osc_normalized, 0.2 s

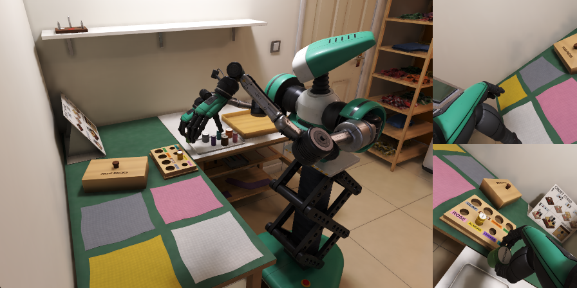R 388 -521 113, -1 0 -100, 100 -9 -1, 35, tips 15 22 124, 24 72 125, 6 73 125, -10 42 56, -22 42 51. L 566 -4 375, 0 1 -100, -100 0 0, 96, tips 15 12 123, 21 -106 124, 4 -106 125, -13 -107 122, -28 -104 102. Base. Camera 992 795 815, -45 -76 -47, -86 50 0

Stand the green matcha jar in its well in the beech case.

[0.230, -0.053, -0.003, 0.000, -0.003, -0.008, 0.58, 0.000, 0.000, 0.000, 0.000, 0.000, 0.000, 0.000, 0.000, 0.000, 0.000, 0.000, 0.000, 0.000, 0.000, 0.000, 0.000, 0.000, 0.000, 0.000, 0.000, 0.000, -1.00, 0.000, 0.000, 0.000, 0.000, 0.000, 0.000, 0.000, 0.000, 0.000, 0.000, 0.000, 0.000, 0.000, 0.000, 0.000, 0.000, 0.000, 0.000]
